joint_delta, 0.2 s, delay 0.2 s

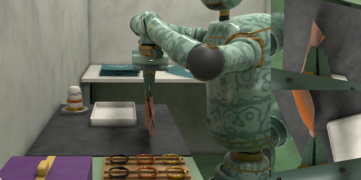R joints 116 3 -87 99 -113 111 -28, 405 60 973, 0 1 -100, 100 -3 0, 2. L joints 99 59 -68 128 149 -134 28, 411 248 970, 1 1 -100, 100 -3 1, 2. Torso joints 222. Base. Camera 501 1477 1207, -4 -98 -18, -100 4 1

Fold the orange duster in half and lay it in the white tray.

R493662513650498517476502 L537337458485486532635502 T502 B500500500
